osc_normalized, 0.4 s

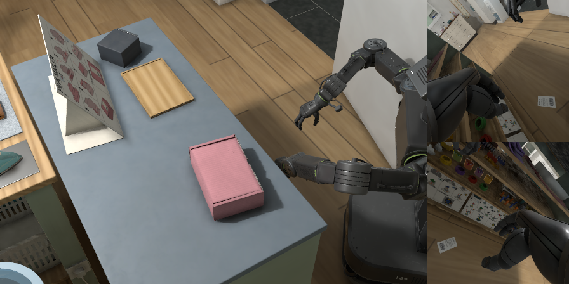R 442 -179 590, 0 0 -100, 91 42 0, 51, tips 13 8 105, 20 71 106, 5 71 106, -8 34 55, -18 33 50. L 504 91 590, -1 -1 -100, -57 82 0, 9, tips 13 -28 105, 18 -50 105, 3 -49 106, -10 -50 102, -23 -52 92. Base. Camera 454 1265 2089, 17 -64 -75, -98 -21 -5

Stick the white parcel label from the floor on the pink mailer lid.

[-0.004, -0.003, -0.271, 0.000, 0.000, 0.000, -0.26, 0.000, 0.000, 0.000, 0.000, 0.000, 0.000, 0.000, 0.000, 0.000, 0.000, 0.000, 0.000, 0.000, 0.000, 0.000, 0.001, -0.001, -0.269, 0.000, 0.000, 0.000, 0.78, 0.000, 0.000, 0.000, 0.000, 0.000, 0.000, 0.000, 0.000, 0.000, 0.000, 0.000, 0.000, 0.000, 0.000, 0.000, 0.000, 0.000, 0.000]
